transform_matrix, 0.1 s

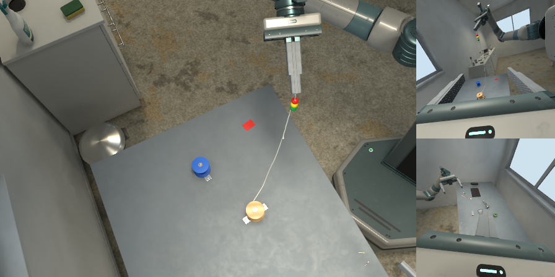R 471 -374 1435, 62 59 -51, 69 -72 1, 0. L 543 66 1238, -18 -98 -7, -97 19 -16, 128. Camera 929 -123 2305, -24 -34 -91, -65 75 -11
right matrix: 0.362 0.692 0.624 0.471 0.355 -0.722 0.594 -0.374 0.862 0.006 -0.507 1.435; gripper: 0.000
left matrix: -0.170 -0.968 -0.182 0.543 -0.040 0.191 -0.981 0.066 0.985 -0.160 -0.071 1.238; gripper: 0.128

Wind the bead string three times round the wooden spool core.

right matrix: 0.300 0.812 0.501 0.481 0.413 -0.584 0.699 -0.305 0.860 -0.003 -0.511 1.427
left matrix: -0.171 -0.968 -0.181 0.543 -0.039 0.191 -0.981 0.066 0.984 -0.161 -0.071 1.238
